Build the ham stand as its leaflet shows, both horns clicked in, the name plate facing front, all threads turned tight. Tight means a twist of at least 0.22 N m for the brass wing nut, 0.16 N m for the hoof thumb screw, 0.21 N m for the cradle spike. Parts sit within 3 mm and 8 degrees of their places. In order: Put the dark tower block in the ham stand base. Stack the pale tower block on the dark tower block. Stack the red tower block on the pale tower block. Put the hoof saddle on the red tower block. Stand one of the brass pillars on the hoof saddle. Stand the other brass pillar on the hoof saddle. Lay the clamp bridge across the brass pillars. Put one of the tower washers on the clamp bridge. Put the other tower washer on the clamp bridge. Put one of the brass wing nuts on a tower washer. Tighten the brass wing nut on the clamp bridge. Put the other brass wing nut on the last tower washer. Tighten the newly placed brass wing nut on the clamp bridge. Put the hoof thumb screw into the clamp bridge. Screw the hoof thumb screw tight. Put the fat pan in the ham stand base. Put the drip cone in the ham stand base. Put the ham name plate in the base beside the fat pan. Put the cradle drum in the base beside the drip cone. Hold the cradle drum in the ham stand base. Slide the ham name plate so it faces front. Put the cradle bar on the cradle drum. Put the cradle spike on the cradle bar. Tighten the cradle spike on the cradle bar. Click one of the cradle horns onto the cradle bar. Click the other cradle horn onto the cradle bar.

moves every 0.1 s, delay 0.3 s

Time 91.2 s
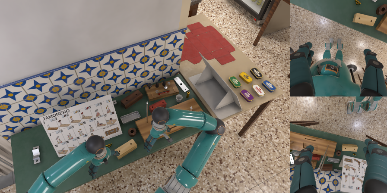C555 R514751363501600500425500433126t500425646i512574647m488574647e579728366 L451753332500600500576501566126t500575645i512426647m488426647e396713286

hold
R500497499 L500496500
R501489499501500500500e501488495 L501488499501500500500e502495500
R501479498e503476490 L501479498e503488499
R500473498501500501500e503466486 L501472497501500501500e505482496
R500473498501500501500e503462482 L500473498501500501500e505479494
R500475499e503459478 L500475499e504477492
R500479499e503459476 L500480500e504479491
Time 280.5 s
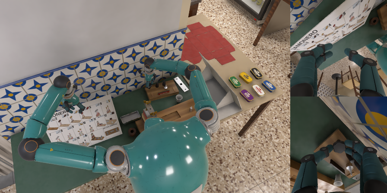C555 R506814497501600503533497594028t500478645i512523646m488523646e567735457 L407746404500600500596500474029t500524645i512477647m488477647e390696331

hold
R500490500 L493500491500497500500
R500480499 L485500482500494500500
R499472498 L479500474500491500500
R497471494500498500500 L476500470500489500500
R490470485500488500500 L479500474500491500500
R485470475500477500500 L484500481500494500500
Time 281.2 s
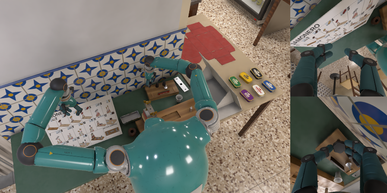C555 R506809496501600503533497594027t500478645i512522646m488523646e568732457 L403746399500600500598500479029t500524645i512477647m488477647e389697327

R483473471500470500500 L491500490499497500500
R483476471500467499500
R484479473500466499500
R485480474500466500500
R485480475500466500500e496487498
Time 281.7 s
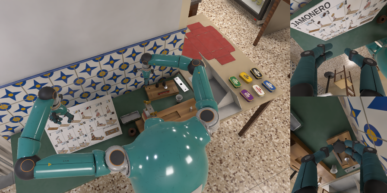C555 R500793486500600504499496600027t500478645i512522646m488523646e570724457 L394746389500600500600500492029t500524645i512477647m488477647e390700315

R485479475500466500500
R485480474500467500500
R485480474500467500500
R484479473500469500500
R484479474500472500500
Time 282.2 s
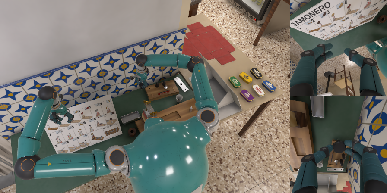C555 R492782472498600504439496579027t500478645i512522646m488523646e567717456 L394746389500600500600500491029t500524645i512477647m488477647e390700315

R487483478500479500500
R490487483500485500500
R495493491500492500500
hold
hold
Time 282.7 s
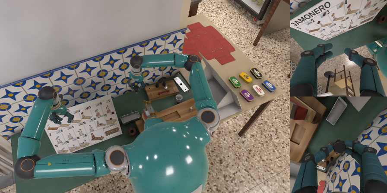C555 R484772459496600502409495541027t500478645i512522646m488523646e562713455 L394746389500600500600500491029t500524645i512477647m488477647e390700315

hold
B499498500
B498494500
B496489500
B493483500
B491477500
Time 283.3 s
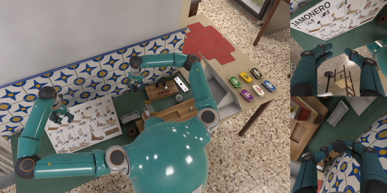C555 R484771457496600502407495537027t500478645i512522646m488523646e561712455 L394746389500600500600500491029t500524645i512477647m488477647e390700315

B489472500
B488469500
R500500500 B487466500
B487465500
B486464500
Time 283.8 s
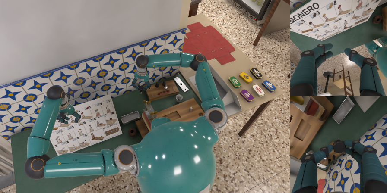C555 R494771458496600502407495537027t500478645i512522646m488523646e572712455 L405746389500600500600500491029t500524645i512477647m488477647e400700315

B487465500
B487467500
B489470500
B490474500
B491478500
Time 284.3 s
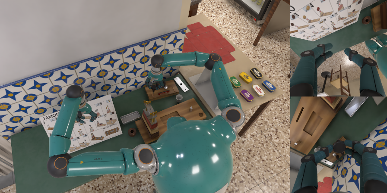C555 R515771459496600502407495537027t500478645i512522646m488523646e592712456 L426746390500600500600500491029t500524645i512477647m488477647e421700316

B493483500
B496489500
B498495500
hold
hold
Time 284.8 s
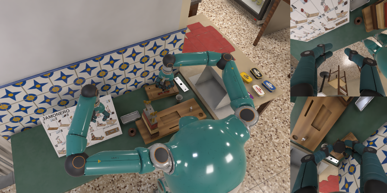C555 R529771459495600502407495537027t500478645i512522646m488523646e606712456 L440746391500600500600500491029t500524645i512477647m488477647e435700317

hold
hold
R496492492
R490483482
R483473472
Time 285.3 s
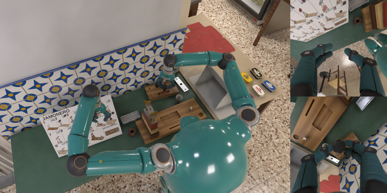C555 R530771459496600502407495537027t500478645i512522646m488523646e608712456 L441746390500600500600500491029t500524645i512477647m488477647e436700317

R479467464
R476461460500499500500
R476460458
R475459458
R475460457
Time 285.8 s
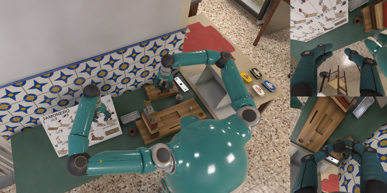C555 R523758446496600502407495537027t500478645i512522646m488523646e598704452 L441746391500600500600500491029t500524645i512477647m488477647e436700317

R476464459
R478472463
R485492475
R493511488e494501497
R498513497
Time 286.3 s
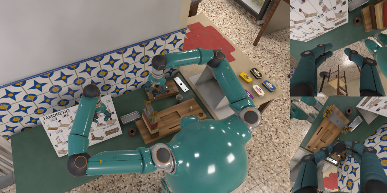C555 R511739426496600503407495536027t500478645i512522646m488523646e585694443 L441746391500600500600500491029t500524645i512477647m488477647e436700317

hold
hold
hold
hold
hold
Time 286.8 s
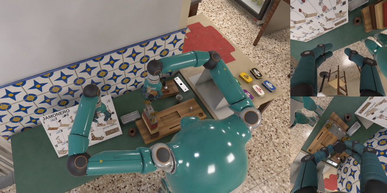C555 R507740419496600502407495536027t500478645i512522646m488523646e580692440 L441746391500600500600500491029t500524645i512477647m488477647e436700317

hold
hold
R500507494499499500500
R499514489
R499518490
R499517494
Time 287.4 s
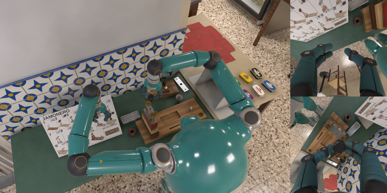C555 R507740419496600502407495536027t500478645i512522646m488523646e580692440 L441746391500600500600500491029t500524645i512477647m488477647e436700317

R500513498
R500509500
R500506500
R500506500
R500506500
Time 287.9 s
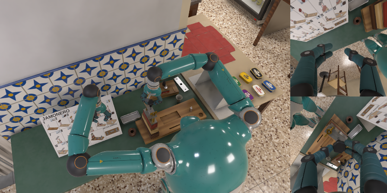C555 R507748415496600501407495535027t500478645i512522646m488523646e579696441 L441746391500600500600500491029t500524645i512477647m488477647e436700317

R500506500
hold
hold
hold
hold
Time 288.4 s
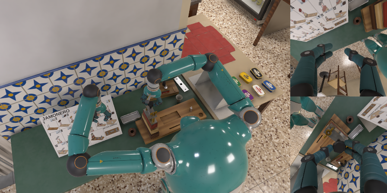C555 R507751415496600501407495535027t500478645i512522646m488523646e579698441 L441746391500600500600500491029t500524645i512477647m488477647e436700317

R500503500
R500505500
R500506500
R500504500500504500500
R500502499500525500500
R501501499500547500500
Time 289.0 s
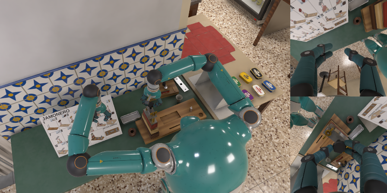C555 R507753415495600501407495535027t500478645i512522646m488523646e579698442 L441746391500600500600500491029t500524645i512477647m488477647e436700317

R500501499500558500500e498485491
R500501499499560500500
R500501499499560500500
R499501500499561500500
R499501500500561500500e496486489
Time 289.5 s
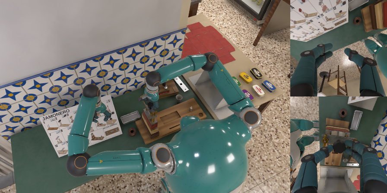C555 R506753414497600504450495586027t500478645i512522646m488523646e578695440 L441746391500600500600500491029t500524645i512477647m488477647e436700317

R499501500500560500500
R499501500499560500500
R499501500499560500500e498488490
R500501501499560500500
R499501501499560500500
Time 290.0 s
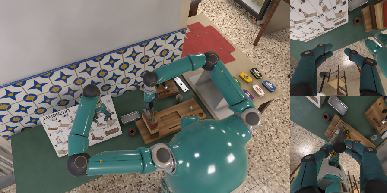C555 R505753415502600504555495583027t500478645i512522646m488523646e576688434 L441746391500600500600500491029t500524645i512477647m488477647e436700317

R500500501499561500500
R500500501500561500500e500486489
R500500501500560500500
R500500501500560500500
R500500501499560500500
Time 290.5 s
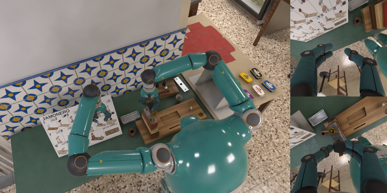C555 R505753415505600499599495487027t500478645i512522646m488523646e575683430 L441746391500600500600500491029t500524645i512477647m488477647e436700317

R500500501499560501500
R500500500500560501500e503483485
R500500500500560500500
R500500500499559500500e500482478
R500500500499560500500
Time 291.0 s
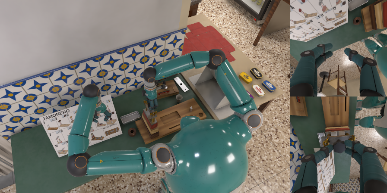C555 R506754416501600495521495402027t500478645i512522646m488523646e577673423 L441746391500600500600500491029t500524645i512477647m488477647e436700317

R500500499499561500500
R500500499499560501500
R500500499499560501500
R499500499499556500500t500511497i500491498m500490497
R499500499500536500500t500504499i500497499m500496499
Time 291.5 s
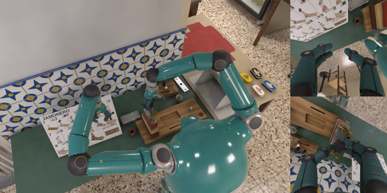C555 R507754416496600497422495438027t500478645i512522646m488523646e577664410 L441746391500600500600500491029t500524645i512477647m488477647e436700317

R499500500500515500500t500499500i500501500m500501500
Rt500498500i500502500m500502500
Rt500497500i500504500m500504500
R500500500500500500500t500497500i500504500m500504500
Rm500502500
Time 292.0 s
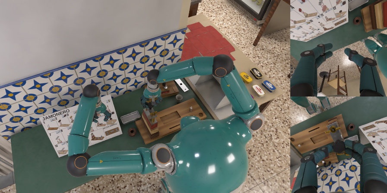C555 R507754415495600499401495489030t500476646i512523646m488523646e575661401 L441746390500600500600500491029t500524645i512477647m488477647e436700317

Rt500498500m500501500
R500500500500496500500t500498500i500501500m500501500
R500500500501476500500i500501500
R500500501501455500500
R500501501501445499500
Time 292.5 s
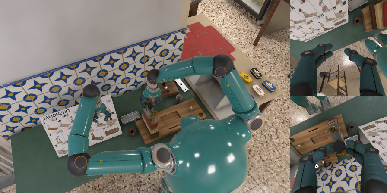C555 R507754415495600499401495488038t500472646i512527646m488527646e575661402 L441746391500600500600500491029t500524645i512477647m488477647e436700317

R499500502501443499500
R499500501501444499500
R499500501501444500500
R499501500501443500500
R499500500501443500500
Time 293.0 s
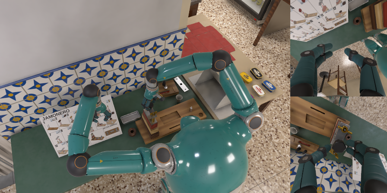C555 R506754416498600496453496412040t500471646i512528646m488528646e577667415 L441746391500600500600500491029t500524645i512477647m488477647e436700317

R499500500501443500500e499513514
R499501499501443500500
R499501499501443500500
R500500499501444501500
R500500499501443501500
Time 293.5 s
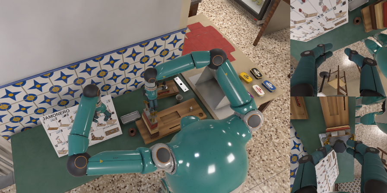C555 R506754416501600497545497411040t500471646i512528646m488528646e577674423 L441746391500600500600500491029t500524645i512477647m488477647e436700317

R500501499501443500500
R500501499501443500500e499512509
R500500499501443501500
R500500499500443501500
R501501499500443500500
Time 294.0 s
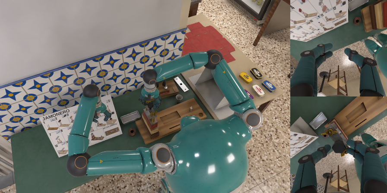C555 R506754415502600500600498495040t500471646i512528646m488528646e577682430 L441746391500600500600500491029t500524645i512477647m488477647e436700317

R501501499500443500500e500511508
R501500499500443500500
R501500500500443500500
R501500500500444500500
R501501500500443500500
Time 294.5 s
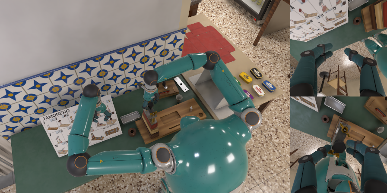C555 R506754415501600501553499585040t500471646i512528646m488528646e577688435 L441746391500600500600500491029t500524645i512477647m488477647e436700317

R501500500500447500500t500504500i500496500m500496500e500510505
R500500500500465500500t500505500i500495500
R500500500500485500500t500505500m500496500
Rt500505500i500495500m500496500
Rt500503499i500498500m500499500
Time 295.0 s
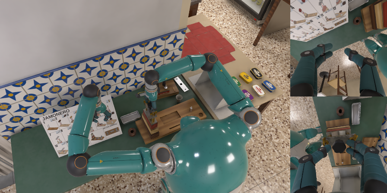C555 R506754415500600500459500591037t500473646i512526646m488526646e577695439 L441746391500600500600500491029t500524645i512477647m488477647e436700317

Rt500507498i500495499m500496499
Rt500511496i500492497m500493498
R500500500500504500500t500511496i500491497m500492498
R500500500499523500500t500512496i500490497m500491498
R499500500499544500500t500512496
R499500500500555500500t500513496i500490497
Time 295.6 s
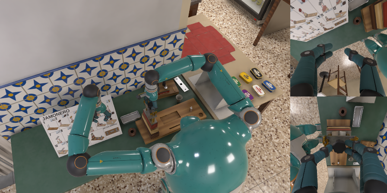C555 R506754415500600500455500589028t500477645i512523646m488522646e577696440 L441746391500600500600500491029t500524645i512477647m488477647e436700317

R499500500500557500500e501485492
R499499500499557500500
R499499501499556500500t500515495i500488497m500490497
R499499501500557500500
R499499501500557500500m500489497e501484490
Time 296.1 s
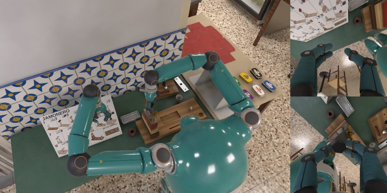C555 R506754415500600500536500593028t500477645i512523646m488522646e577691437 L441746390500600500600500491029t500524645i512477647m488477647e436700317

R500499501500557500500t500516494
R500499502499556501500
R500499502499557501500i500488496
R500499502500557500500
R500499501500557500500e499483484
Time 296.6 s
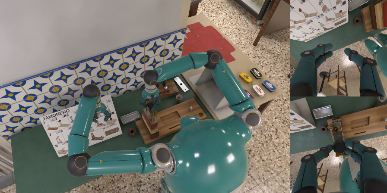C555 R505754415500600500600500506027t500478645i512523646m488522646e578683432 L441746390500600500600500491029t500524645i512477647m488477647e436700317

R501499501499557500500
R501499501499556500500
R501499501500556500500
R501499500500556500500
R501499500499556500500e497484478
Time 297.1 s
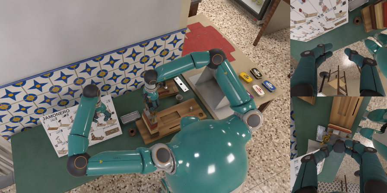C555 R506754415500600499562500422027t500478645i512522646m488522646e578676426 L441746390500600500600500491029t500524645i512477647m488477647e436700317

R501499500499556500500
R501499499500557500500
R501499499500557500500
R500499498499557500500
R500499498499556500500
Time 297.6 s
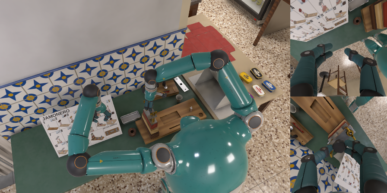C555 R506754416500600500464500407027t500478645i512523646m488522646e576669416 L441746391500600500600500491029t500524645i512477647m488477647e436700317

R500498498499552501500t500512496i500491497m500492497
R500498498500534501500t500504499i500497499m500497499
R499498498500514500500t500499500i500501500m500501500
Rt500498500i500502500m500502500
Rt500498500i500504500m500504500
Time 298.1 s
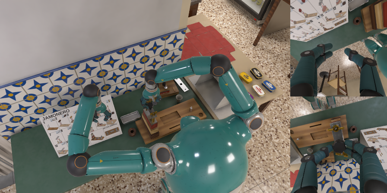C555 R507754416500600500402500479028t500477645i512522646m488522646e574663404 L441746391500600500600500491029t500524645i512477647m488477647e436700317

R500500499t500497499i500505500m500505500
Ri500503500
Rm500502500
Rt500499500m500501500
R501500501500488500500i500501500
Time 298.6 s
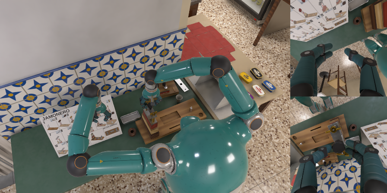C555 R506754415500600500401500485036t500473645i512527646m488526646e573663402 L441746390500600500600500491029t500524645i512477647m488477647e436700317

R500500501500465500500m500501500
R500500501501449500500t500499500
R500500502501444500500
R500500501501445500500
R499500500501444500500
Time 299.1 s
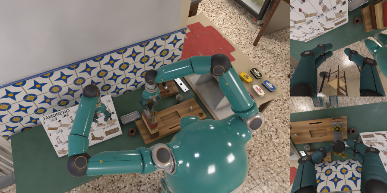C555 R506754415500600499412500453039t500471645i512528646m488528646e574664405 L441746390500600500600500491029t500524645i512477647m488477647e436700317

R500500500501444500500
R499500500501443500500
R499500500501444500500
R499500500501444499500
R500501500501444499500e500513514
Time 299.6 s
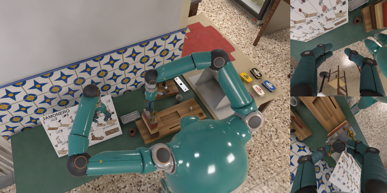C555 R506754416500600500496500400040t500471645i512528646m488528646e577670418 L441746390500600500600500491029t500524645i512477647m488477647e436700317

R500501499500444500500
R500500499500444500500
R500499500501444500500
R500500499501443500500
R500501499500443500500e500513510
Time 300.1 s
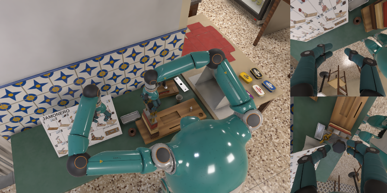C555 R506754415500600499584500446040t500471645i512528646m488528646e578677427 L441746390500600500600500491029t500524645i512477647m488477647e436700317

R500500499500443500500
R500500499501444500500
R501501500501443500500
R501501500501443500500
R501500500500443500500
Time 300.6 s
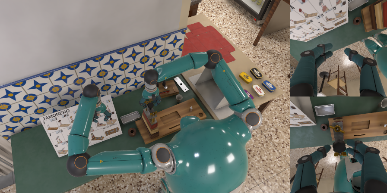C555 R506754415500600500589500546040t500471645i512528646m488528646e578685434 L441746391500600500600500491029t500524645i512477647m488477647e436700317

R501500499500444500500e499511505
R501500499501444500500
R501500500501443500500
R501501500500455499500t500504500i500496500m500495500
R500500500500476500500
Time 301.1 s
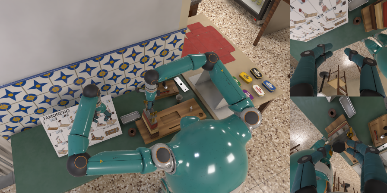C555 R506754415500600500504500600040t500471645i512528646m488528646e577693438 L441746391500600500600500491029t500524645i512477647m488477647e436700317

Ri500496500
R500500500500499500500t500504500i500496500m500495500
Rt500504500i500496500
Rt500499500i500499500m500499500
Rt500505499i500496499m500496499
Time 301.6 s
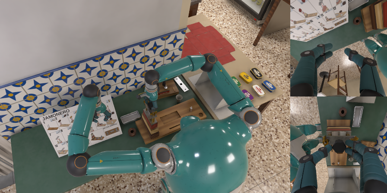C555 R506754415500600500453500588033t500474645i512525646m488524647e577697440 L441746391500600500600500491029t500524645i512477647m488477647e436700317

R500500499500513500500t500511496i500491497m500491497
R500500499500535500500t500516495i500488496m500488496
R500500500500550500500t500514495e502487495
R499500500499555500500t500514495i500487496m500487496
R499499500499556500500i500488497
R499499501500556500500
